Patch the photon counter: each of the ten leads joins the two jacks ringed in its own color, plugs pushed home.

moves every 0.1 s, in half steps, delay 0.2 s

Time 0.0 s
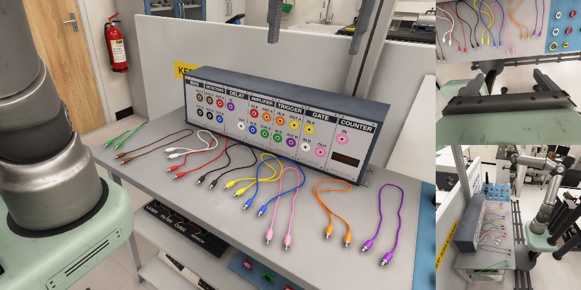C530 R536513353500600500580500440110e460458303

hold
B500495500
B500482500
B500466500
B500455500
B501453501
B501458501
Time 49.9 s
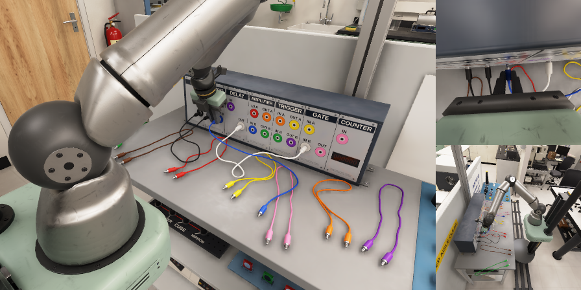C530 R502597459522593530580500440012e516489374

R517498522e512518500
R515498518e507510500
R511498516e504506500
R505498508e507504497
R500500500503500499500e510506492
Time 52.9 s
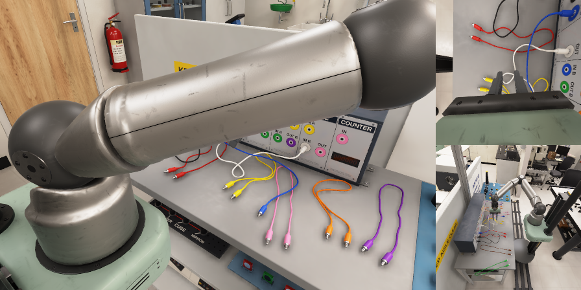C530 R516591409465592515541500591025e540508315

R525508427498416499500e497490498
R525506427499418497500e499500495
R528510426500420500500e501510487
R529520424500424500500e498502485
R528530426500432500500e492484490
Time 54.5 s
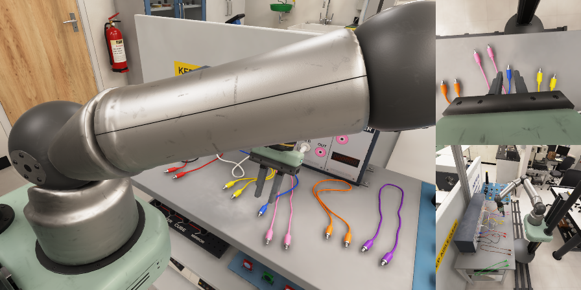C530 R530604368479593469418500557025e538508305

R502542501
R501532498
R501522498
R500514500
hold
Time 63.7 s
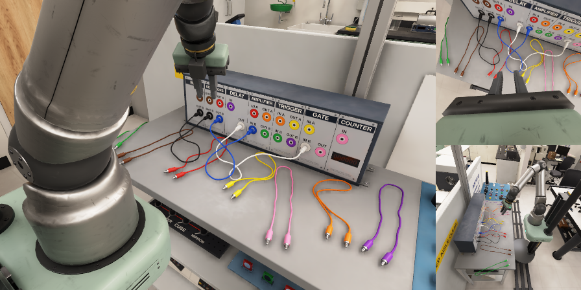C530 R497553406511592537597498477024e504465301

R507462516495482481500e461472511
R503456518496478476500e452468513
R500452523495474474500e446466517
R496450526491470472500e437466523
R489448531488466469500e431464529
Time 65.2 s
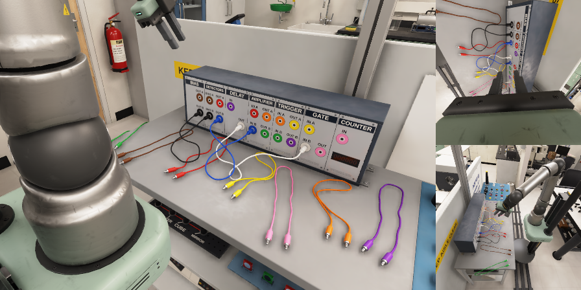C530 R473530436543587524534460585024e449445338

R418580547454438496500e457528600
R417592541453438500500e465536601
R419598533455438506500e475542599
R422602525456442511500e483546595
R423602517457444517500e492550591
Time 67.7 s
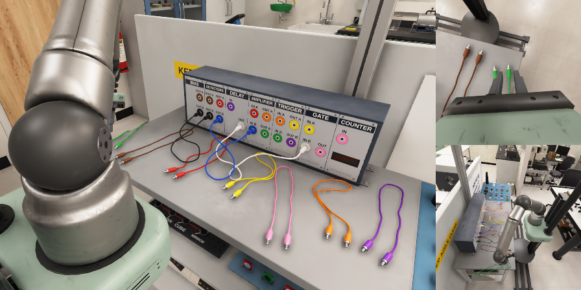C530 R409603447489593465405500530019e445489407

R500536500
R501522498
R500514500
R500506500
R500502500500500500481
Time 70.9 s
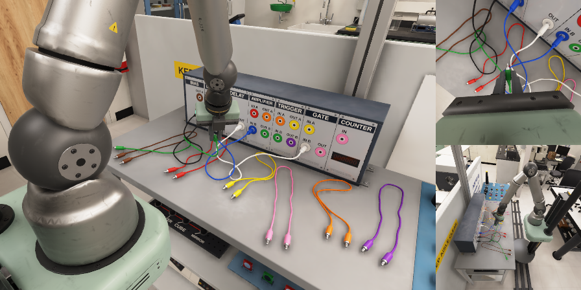C530 R504591419498593537600500504012e483457361

R595502536499558497500
R579510536499546497500
R560518531501534498500
R539526521500520500500
R518530513500508500500
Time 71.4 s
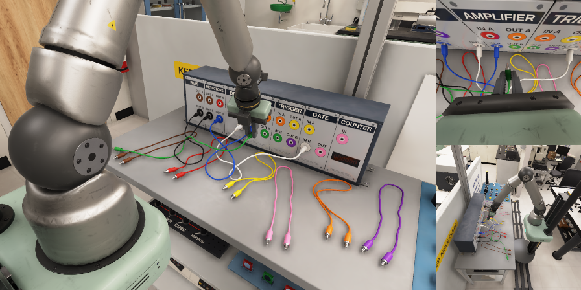C530 R531592426519593532586500448012e480463375

R507520509
hold
R499500502500500500500
hold
hold
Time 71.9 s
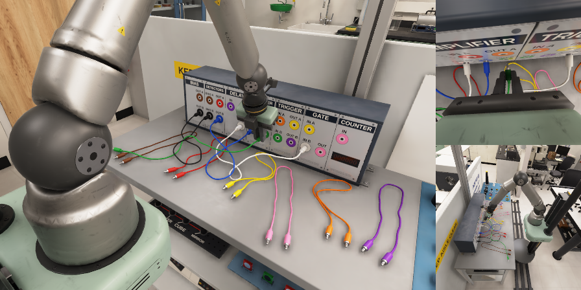C530 R537598429522593530580500440012e483468381

hold
R502500508
R507500516
R509500517
R511500513501500498500
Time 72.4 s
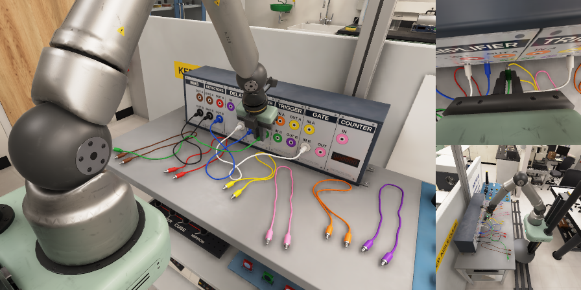C530 R537598430522593530580500440012e482469382

R511500513e499506509
R515498518504500498500e501508510
R514500520e503508507
R516500524e507508504
Re506504501
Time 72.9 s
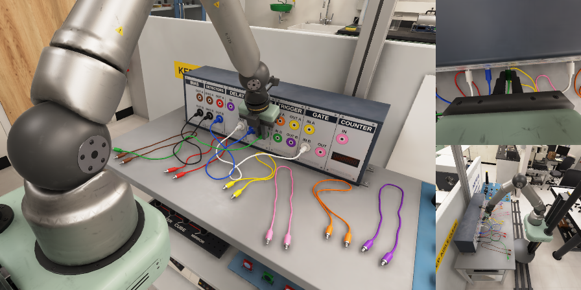C530 R539598433522593530580500440012e481471385

hold
R506500510504500498500
R499500502501500498500
R498500499
hold
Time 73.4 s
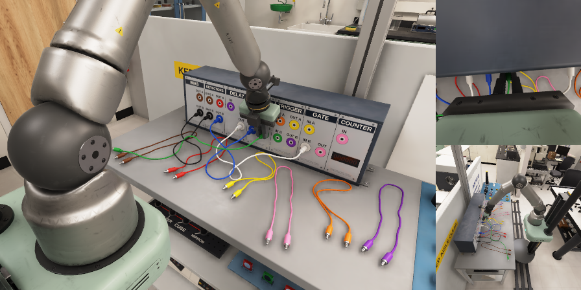C530 R539598433522593530580500440012e480471386

hold
hold
R497500498
hold
hold
R497500498499500502512
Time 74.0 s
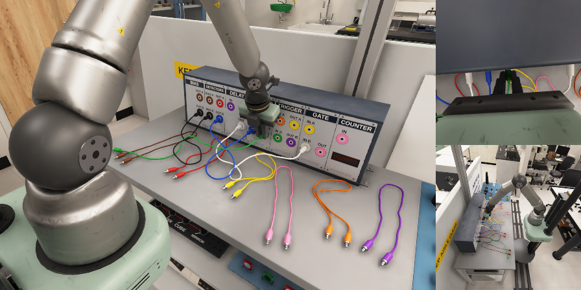C530 R539598433523593530580500440012e481471386

hold
hold
hold
R498490496
R491472488
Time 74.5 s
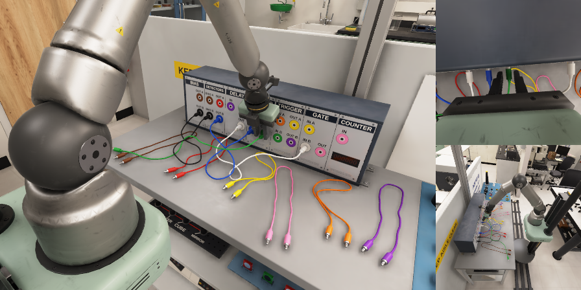C530 R539598433522593530580500440024e480471386

R474458482500494500500
R449454481500484500500
R422466486500468500500
R393490499500450500500
R378506509500442500500
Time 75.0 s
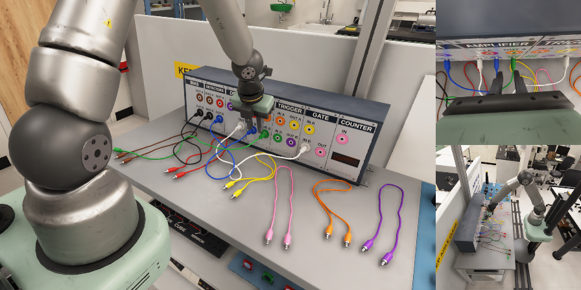C530 R527588429518593533587500451024e474461376

R371508509500438500500e501484471
R368508510500436500500
R370510511499436502500
R371510509499436502500
R371508509500438500500
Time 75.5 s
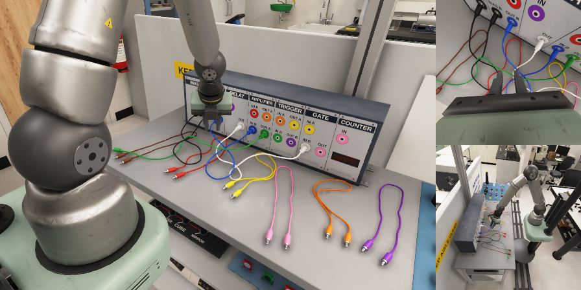C530 R492590432497593537600500508024e474457369

R370508511500438500500
R370508511499436502500
R368508510499436502500e467510532
R371510509502438501500e461512535
R378516509501446503500e463516538
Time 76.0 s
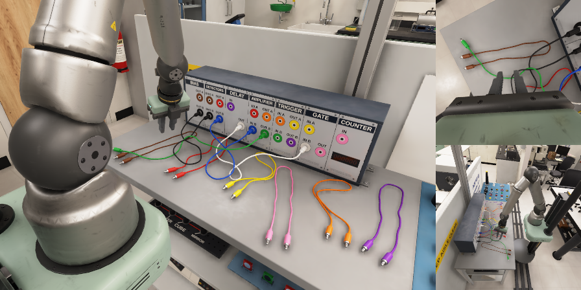C530 R460592434478593530580500559024e470458372

R393522508499454502500e471522541
R410528507500464500500e476526544
R419536507500472500500
R431536506500480500500
R451528503500488500500
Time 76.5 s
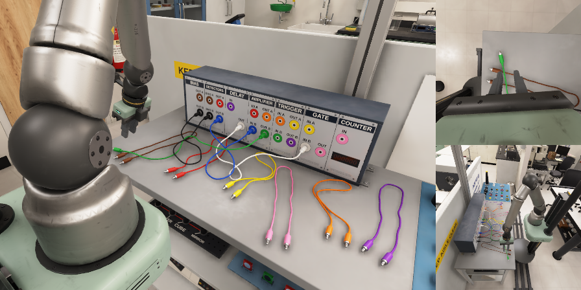C530 R427599436467593516544500590024e459465386

R471516501502494501500
R486506501502496501500
R497502501
hold
hold
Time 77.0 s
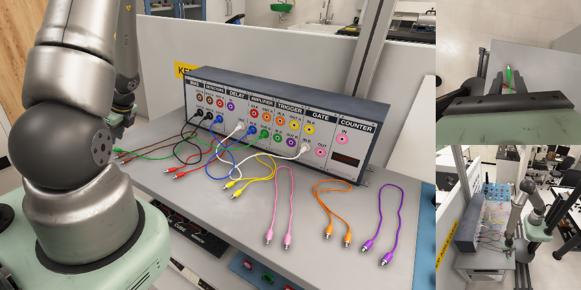C530 R420604437465593514538500593024e457469391

hold
hold
R500520500498502499495
R502538501
R500540500
R501532498
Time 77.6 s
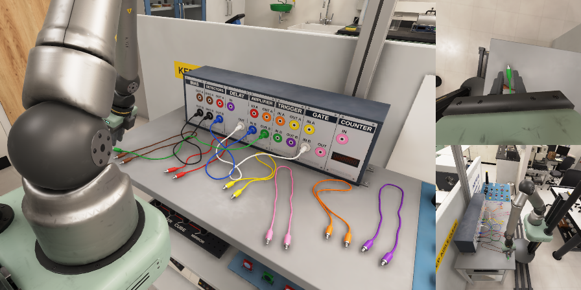C530 R420607437466593514539500592019e457470392

R500522500
R501514503
R500506500
R500502500500500500481
hold
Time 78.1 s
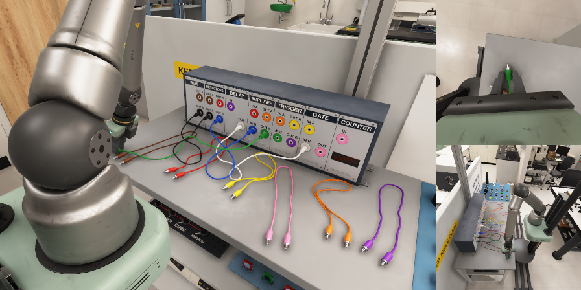C530 R420614437466593514539500592019e462477398

hold
hold
R500496500
R500480500502504501500
R503460499502510501500
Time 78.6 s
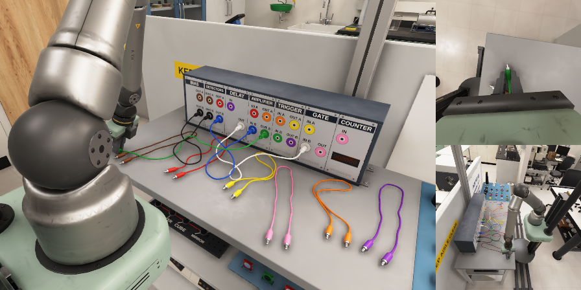C530 R420613437466593514539500592012e462477398

R517444494500518500500
R537436489500526500500
R571450479500536500500e521452438
R599472471500546500500e554468444
R613486467499550502500e581482446
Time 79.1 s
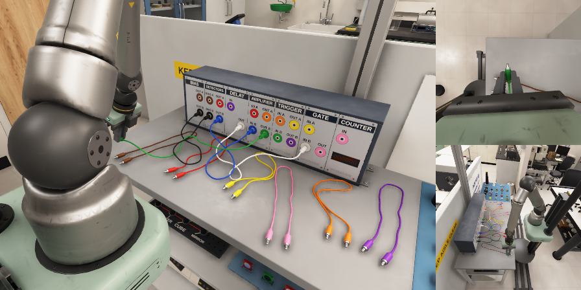C530 R426600435469593521554499584012e461467388

R618490466499550502500e590490442
R619490464500550500500
R619490464498548499500
R621488465500550500500e556490433
R617488468500550500500e546492434
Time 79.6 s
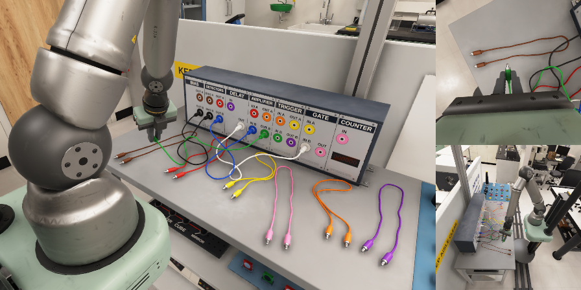C530 R461596425482593533589500546012e487461367

R620490467500550500500e534492439
R620490467498550499500e517490448
R618490466499550497500e505490456
R619490469500550500500e495490474
R618490478500548500500e479488499
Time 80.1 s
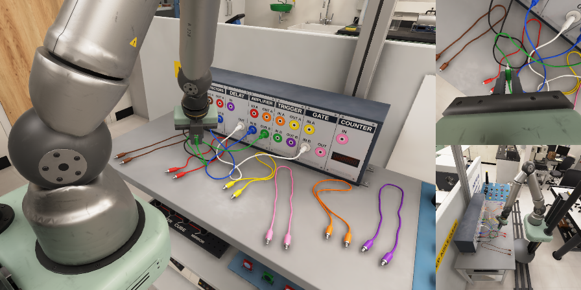C530 R491593416498593537600500504012e494459353

R615494487500546500500e465492531
R608496502499542497500e460500555
R603496515499538497500e466510568
R597500528498534499500e475520576
R593502535498530499500e485530575
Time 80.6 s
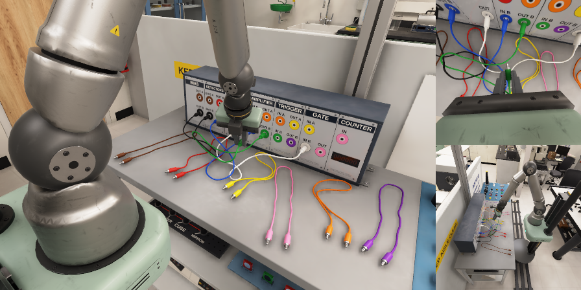C530 R522591413514593535592500461012e488457356

R577510535501524498500e499534564
R561520530501518498500e511536551
R538528523500510500500
R520528514500504500500
R508518507
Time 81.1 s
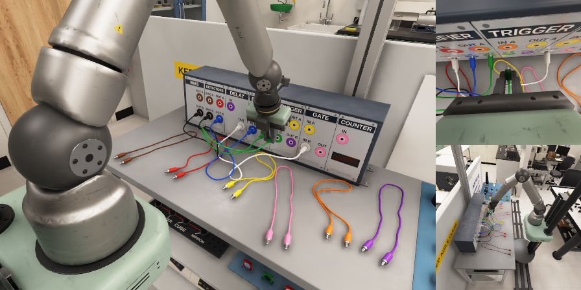C530 R544596422522593530581500441012e487467376

hold
R500500500
hold
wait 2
R505500508
R509500512
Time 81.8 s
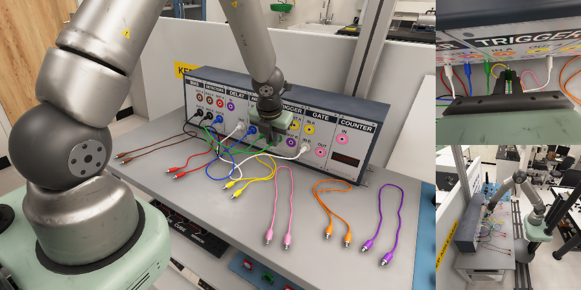C530 R545598423522593530580500440012e490469377

R510500515
R511500513501500498500
R512500514
R513498517504500498500
R514498520
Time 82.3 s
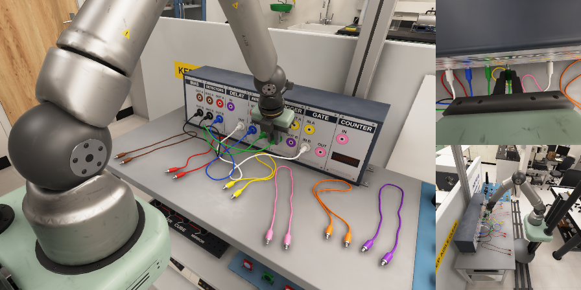C530 R547598425522593530580500441012e489470380

R517498522
R513498517502500497500
hold
R507500509502500497500
R500500500501500498500
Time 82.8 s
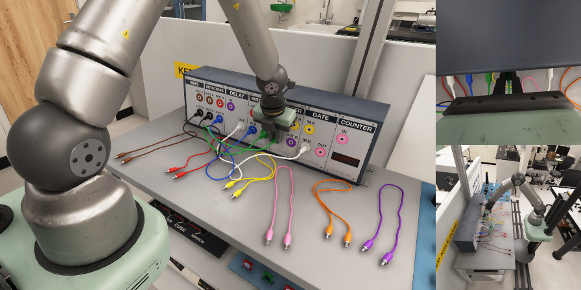C530 R548598427522593530580500440012e489471381

hold
R498500499
hold
hold
R498500499500500500512
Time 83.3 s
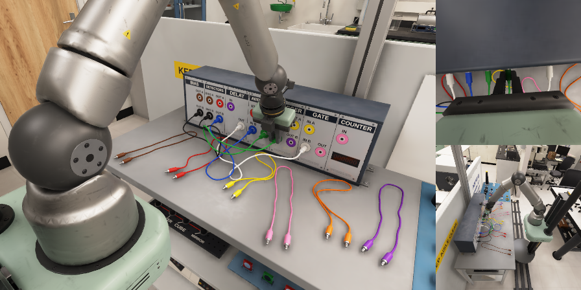C530 R548598427523593530580500440012e489471380

hold
hold
hold
R499490495
R491474488
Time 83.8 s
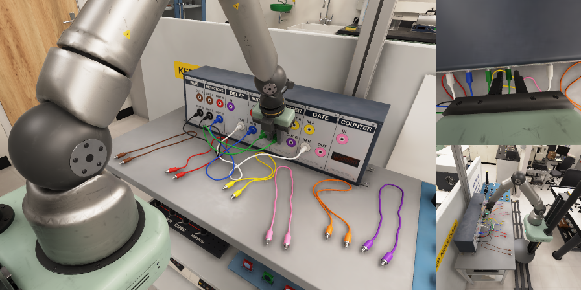C530 R548598426523593530580500440024e489471380

R489458475500508500500
R494452459499522502500
R504464446499542502500
R521486438500564500500
R532502435500578500500
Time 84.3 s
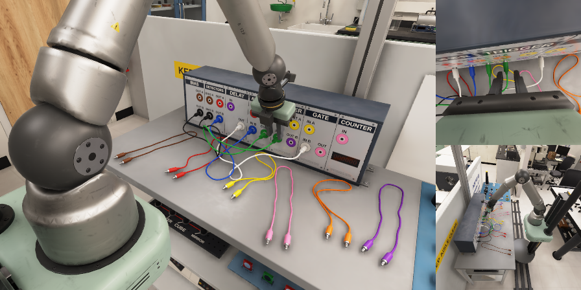C530 R547589419526593527572500431024e479464378

R536508433500580500500e445542577
R536508433498580499500e447558585
R535506434498582499500e457570584
R536506433500582500500e469580579
R535506434500580500500e487588572
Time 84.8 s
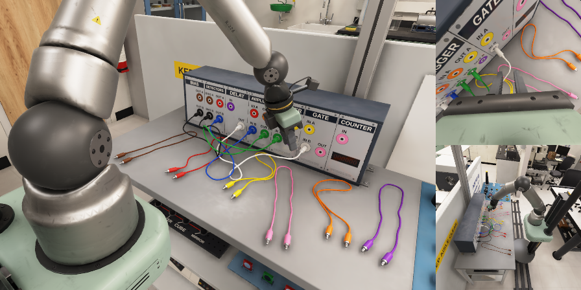C530 R555589401537593503508500400024e466476396

R535506434498580499500
R536506433498580499500
R536508433500582500500
R534508432500582500500
R534506432500580500500
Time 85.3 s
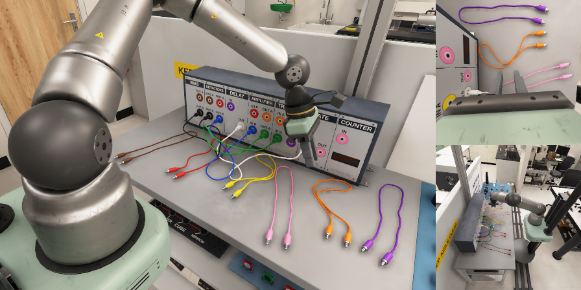C530 R564590384530593478442500419024e466495409

R535506434500580500500e577564500
R536506433500580500500e583560489
R533506433501580498500e591550477
R534506432501580498500e592542467
R535508434500580500500e598538454
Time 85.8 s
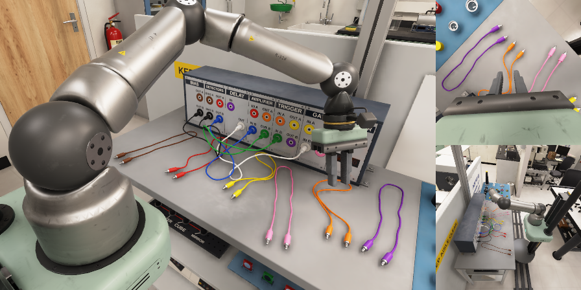C530 R574592364503593463400500491024e491516410

R536514433500578500500e597536444
R536522428500574500500e596534434
R534530432500564500500e584536434
R533538438501550498500
R525536450501536498500
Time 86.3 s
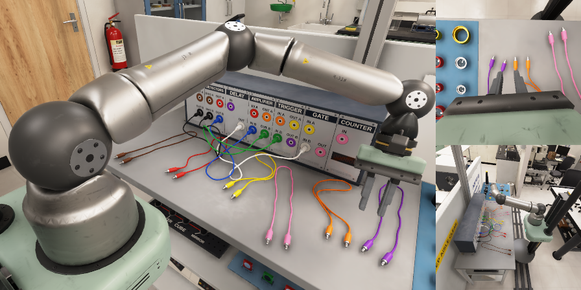C530 R583595347479593469417500555024e513524398

R519528465500524500500
R511518481500512500500
R504508493501504498500
hold
R501500498500500500500
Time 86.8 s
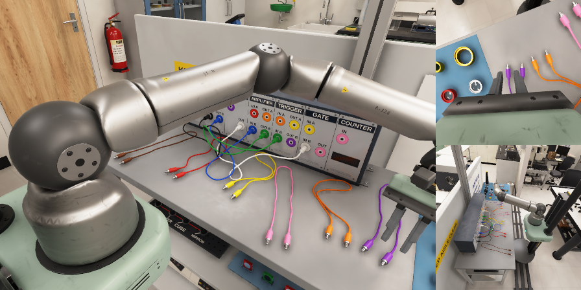C530 R589604335470593477438500579024e526531385

hold
hold
hold
R500518500500500500495
R498538499
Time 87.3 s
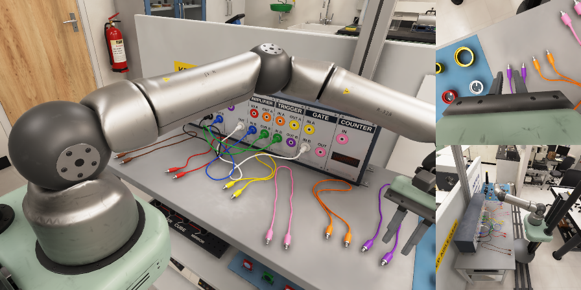C530 R589604334470593477439500579024e526531384

R500542500
R500532500
R500522500
R500514500
hold
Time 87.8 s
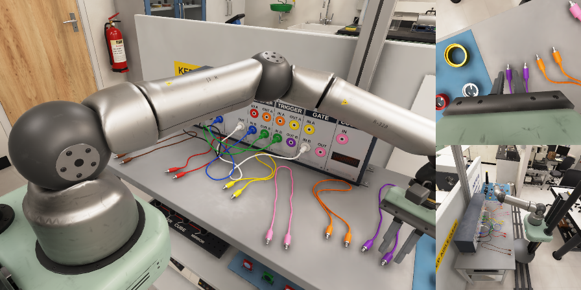C530 R589612334470593477439500579019e527535384

R500502500500500500481
hold
hold
hold
R500498500
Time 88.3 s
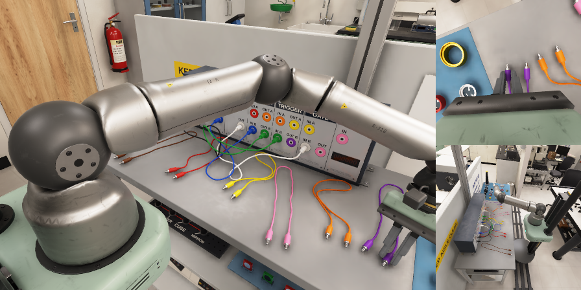C530 R589614334470593477439500579012e527536383

R500482500500494500500e493494508
R499462502500484500500e485484517
R493442508500468500500e473466530
R486436515500454500500e457456544
R473450533500438500500
R461472546498424499500
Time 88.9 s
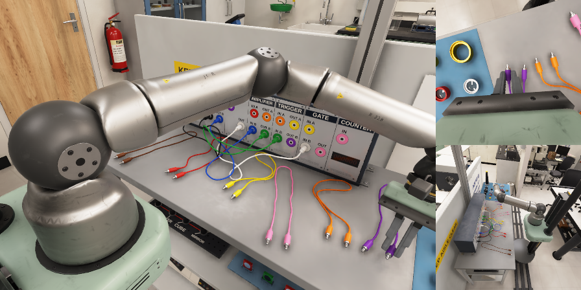C530 R588604335475593473426500567012e521529390

R455484555497420501500
R454488557499420502500e400456562
R455490555500420500500e400452550
R454490554500418500500e404442536
R454490554499418502500e412432519
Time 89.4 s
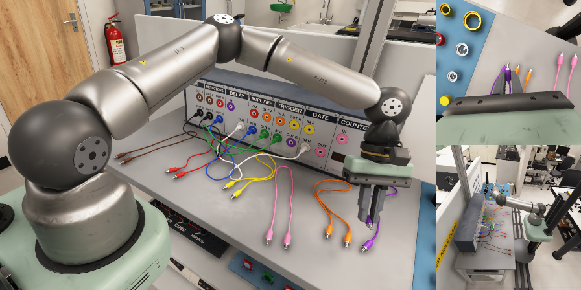C530 R579598347497593463400500508012e501519405

R455492555499420502500e418424505
R454490557500420500500e428414487
R454490557500420500500
R455490555500420500500
R455490555499420502500
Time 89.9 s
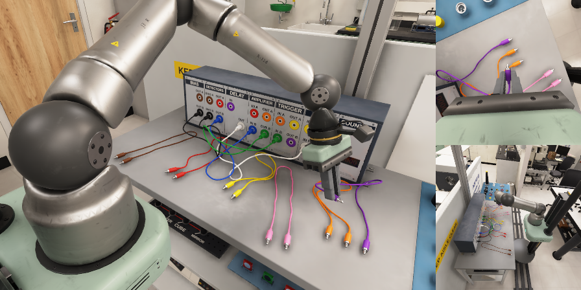C530 R566595362524593471424500435012e477499409

R455490555499420502500
R457492556502418501500e521398391
R461492561502418501500e538414383
R470492570500420500500e547438391
R483494583500420500500e547466421
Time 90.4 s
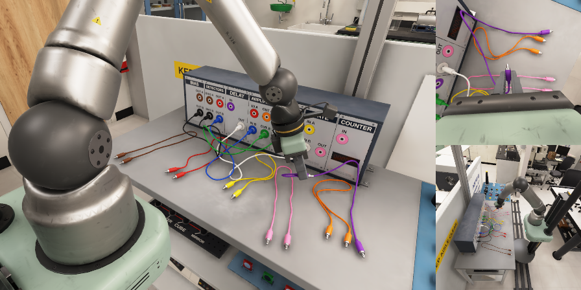C530 R553593378537593497491500400012e473469387

R496496593500420500500e544490458
R508500596499428502500e536510494
R518504595499440502500e530524516
R520512580502454501500e531528523
R518520560503466499500
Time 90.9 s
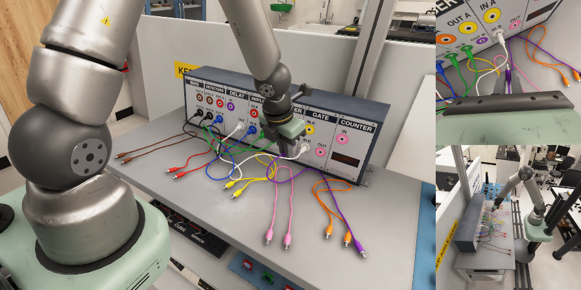C530 R550591401530593522560500420012e484462371

R514526539500480500500
R509528520500492500500
R505518508
R503508499
hold
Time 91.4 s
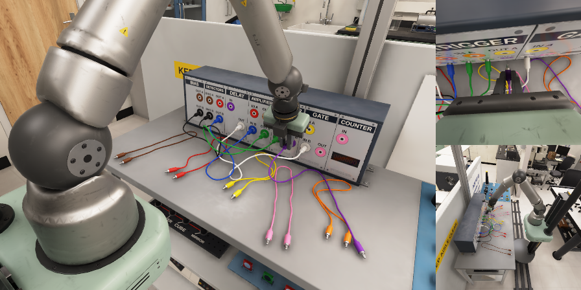C530 R554597416522593530580500440012e492469376

hold
R500500500
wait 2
R505498508
R508498514500498500500
R510498515
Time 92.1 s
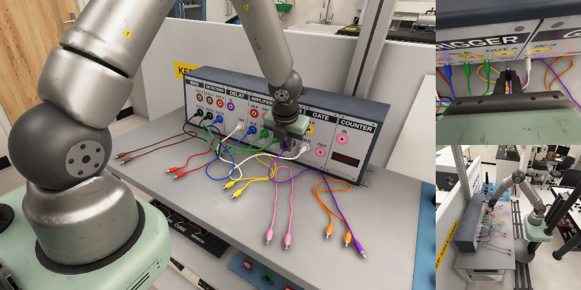C530 R554598416522593530580500440012e493470376

R511500513501500498500
R511500513
R511498516503500499500
R515498518504500498500
R515498521
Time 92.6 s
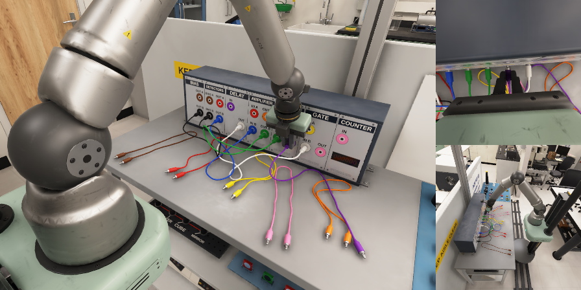C530 R557598419522593530580500441012e493472379

R513498517
R511498513
R505498508502500497500
R500498500501500498500
R499498497
